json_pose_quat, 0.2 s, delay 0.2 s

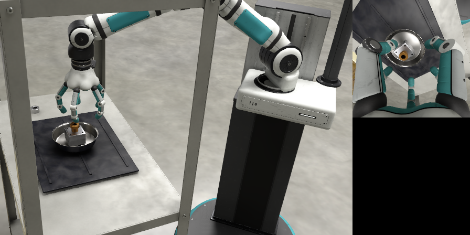R 432 -558 1000, 0 0 -100, 71 70 0, 100, tips 0 -58 146, 55 -18 146, 34 47 146, -34 47 146, -55 -18 146. Camera 1482 46 1698, -83 -23 -51, -32 94 9
{"arm": {"position": [0.432, -0.558, 1.000], "rotation": [0.000, -0.385, -0.923, 0.001], "gripper": 0.100, "thumb": [0.000, -0.058, 0.146], "index": [0.055, -0.018, 0.146], "middle": [0.034, 0.047, 0.146], "ring": [-0.034, 0.047, 0.146], "little": [-0.055, -0.018, 0.146]}}

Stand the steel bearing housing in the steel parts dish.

{"done": true}
